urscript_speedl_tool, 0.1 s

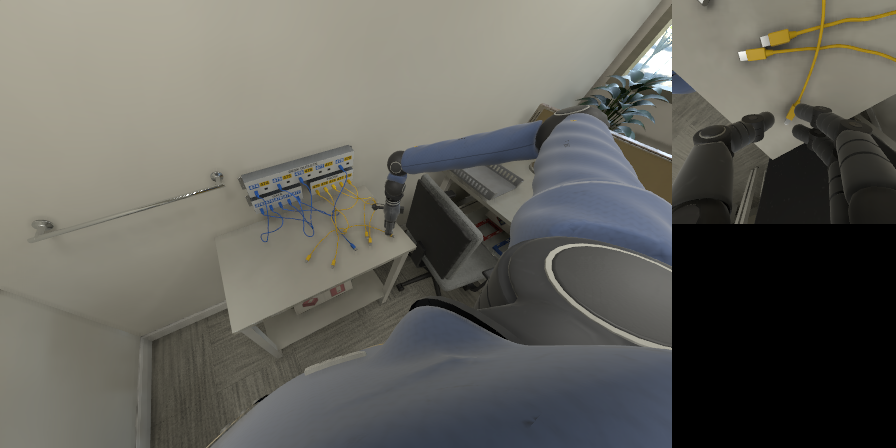R 250 851 652, 9 100 -3, 24 0 97, 24, tips 0 -24 177, 15 23 178, -15 22 178. Base. Head -27 51. Camera 922, 0 78 63, 100 0 0

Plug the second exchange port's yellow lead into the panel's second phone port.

speedl(in_tool([0.008, 0.002, -0.003, 0.00, 0.00, 0.00]), a=5)
rq_move(215)
set_thumb([0.000, 0.000, 0.000])
set_index([0.000, 0.000, 0.000])
set_middle([0.000, 0.000, 0.000])
set_base([0.000, 0.000, 0.00])
set_head([0.00, 0.00])
